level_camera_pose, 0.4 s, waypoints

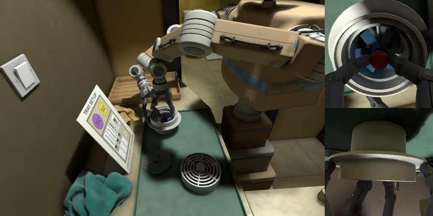R -64 524 663, 44 60 -67, 84 0 55, 124, tips 0 -72 145, 0 69 147. L -45 515 630, 0 100 0, -96 0 28, 20, tips 0 19 145, 0 -18 146. Base. Camera 597, -6 60 80, 100 10 0
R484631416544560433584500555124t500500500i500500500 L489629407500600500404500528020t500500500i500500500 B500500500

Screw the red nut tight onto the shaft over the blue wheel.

Rt500501501i500501499 L488629408500600500467500594006t500486494i500523490
